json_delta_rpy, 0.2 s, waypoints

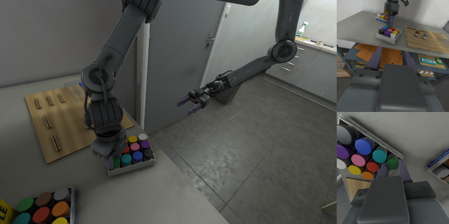R 568 -436 51, 0 0 -100, 88 -47 0, 32. L 332 -160 103, 57 -79 -21, -81 -59 0, 60. Base. Camera 876 -345 527, -76 16 -63, 9 99 14

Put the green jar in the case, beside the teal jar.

{"right": {"position": {"x": -0.1, "y": -0.4, "z": -1.5}, "rotation": {"roll": 0.1, "pitch": 0.1, "yaw": 0.0}, "grip": 0.50}, "left": {"position": {"x": 0.3, "y": -0.1, "z": -0.1}}, "base": {"forward": 0.0, "left": -0.1, "turn_left": 0.0}}
